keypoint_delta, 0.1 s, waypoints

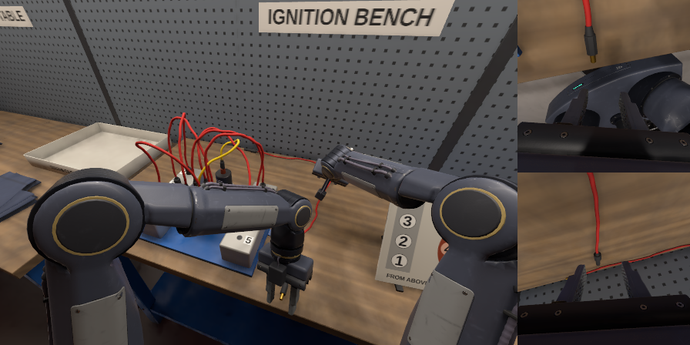R 248 473 597, 19 74 64, -89 -14 43, 50. L 51 521 210, -5 92 -40, 84 -18 -51, 43. Base. Camera 1433, 0 60 80, 100 0 0

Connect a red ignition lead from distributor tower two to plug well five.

R527501584524493487528503497 L529492550488482471476470449 B500500500
